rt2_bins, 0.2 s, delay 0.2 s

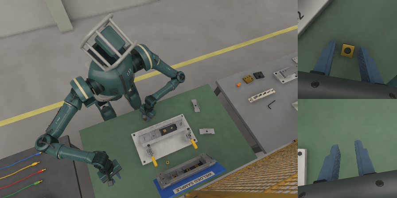R 529 -324 1016, 42 0 -91, 1 -100 1, 25. L 296 55 837, 10 -27 -96, -95 -30 -1, 38. Base. Camera 655 -239 2067, -34 30 -89, 61 79 3

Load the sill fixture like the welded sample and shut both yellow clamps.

0 128 128 128 128 128 128 197 128 128 128 128 128 128 255 128 128 128
